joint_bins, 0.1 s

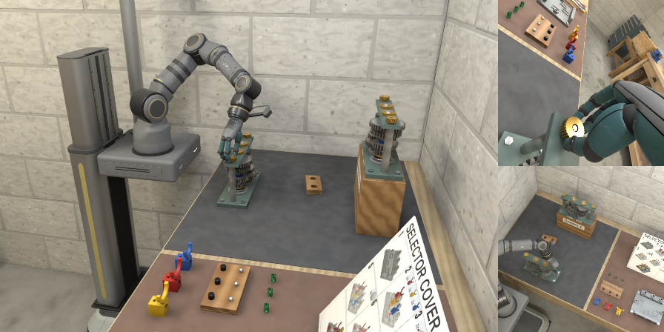R joints 125 -49 95 112 13 60 79, 393 -172 986, 0 0 -100, -37 -93 0, 17, tips 9 23 104, 15 56 105, 0 50 104. Torso joints 555. Base. Camera 681 -1293 1478, -19 89 -41, 98 21 0

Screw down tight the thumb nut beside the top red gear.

130 126 129 126 129 132 131 8 128 128 128 128 127 127 128 129 129 128 128 128 128
